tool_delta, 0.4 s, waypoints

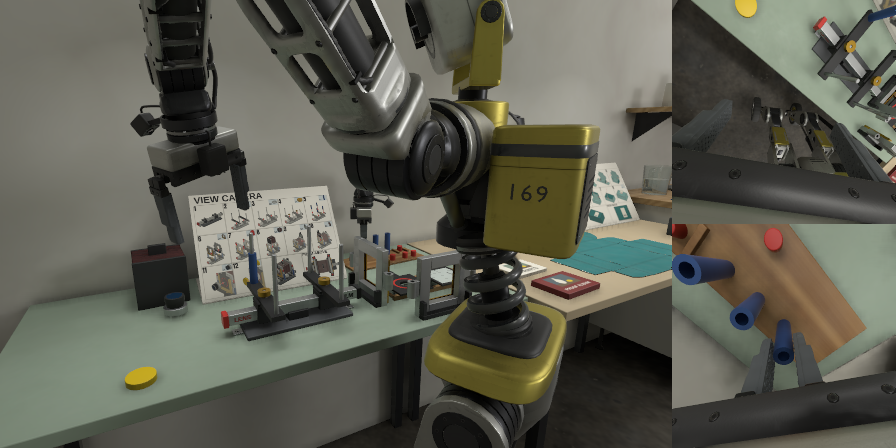R 91 377 1265, 0 100 0, -3 0 -100, 21. L -186 128 559, 3 97 26, 59 -23 77, 110. Base. Camera 450, 0 24 97, 100 1 0

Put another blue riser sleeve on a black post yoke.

R500500493500500500479 B500500500
